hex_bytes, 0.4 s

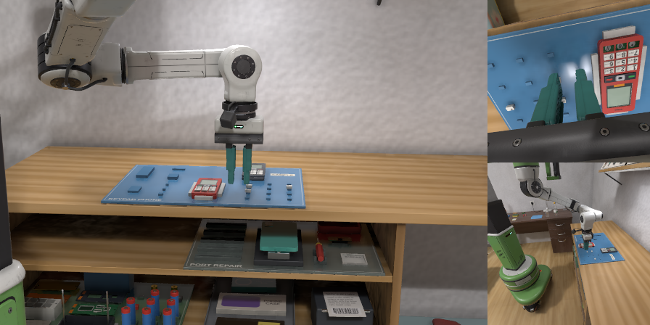R -7 322 1213, 0 100 0, -100 0 5, 20. Base. Camera 366, 0 23 97, 100 -1 0

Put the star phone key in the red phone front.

6934927FF8067FA796C9F800800800
